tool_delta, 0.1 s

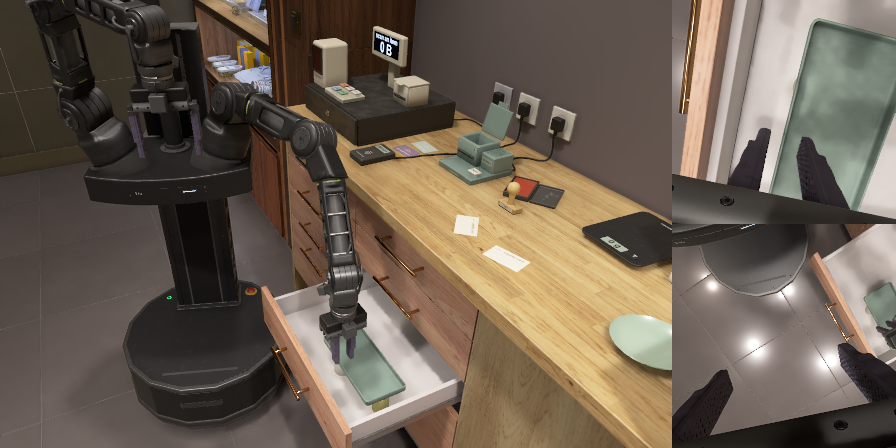R -365 474 1054, 0 100 0, 99 0 12, 110. L 16 1016 961, 0 100 0, 90 0 44, 30. Camera 1606, 0 54 84, 100 0 0

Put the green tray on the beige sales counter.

R500500500500500500500 L499500524500501500485
